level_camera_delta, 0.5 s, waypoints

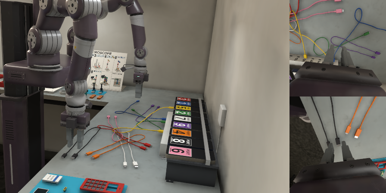R -225 469 973, 0 100 0, 99 0 -17, 28. L -3 385 1436, 1 100 0, 15 0 99, 25. Base. Camera 523, 2 26 96, 100 -8 0

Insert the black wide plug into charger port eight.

R500543506 L500500500 B500500500
